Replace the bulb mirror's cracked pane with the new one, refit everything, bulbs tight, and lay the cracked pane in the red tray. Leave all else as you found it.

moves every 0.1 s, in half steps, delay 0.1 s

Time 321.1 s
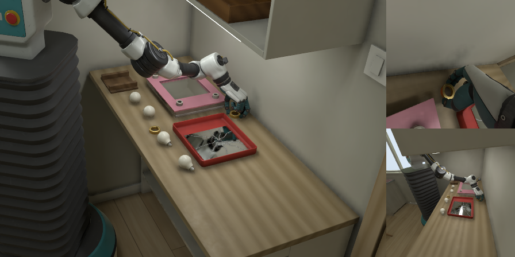C533 R556751669500600500595500467036t515519625i524569625m506570625r490540565l479539559e473677626

R498496498r500500497
R500486500i499491498m500491498r500500497l501501497
R500472500t501516497i499492498m500492498r500500497
R498454500t501512498i499493499m500493498l500500498
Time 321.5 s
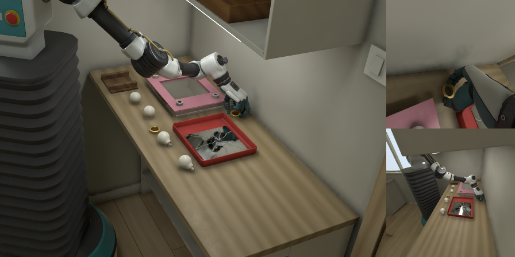C533 R556750669500600500595500467034t515521624i524570625m507571625r490540561l479539555e474676624

R496446500r500500497l500500498
R496460500l500500498
Rr500501497l500501498
hold
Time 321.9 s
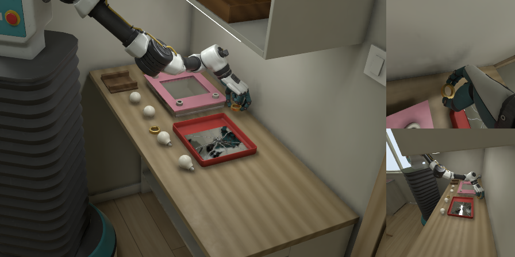C533 R556743669500600500595500467035t515520624i524569626m507571625r490540558l479540553e477672620

R498496502
Rr499501499l500501499
R485486513
R463470533
R443456549r500501499l500501499
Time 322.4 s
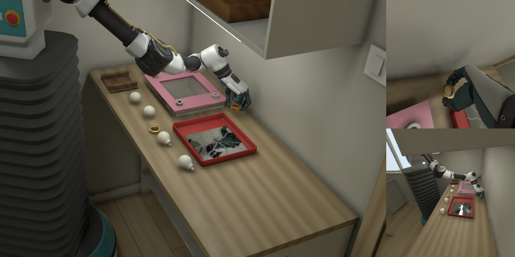C533 R554742670500600500595500467035t515520624i524569626m507571625r490542557l478541552e477672619

R434450558
R434456558t501515497i499493498m499492498r500501499
R436468559t501517497i499492498
R450490546t501518496i499491498m499491497
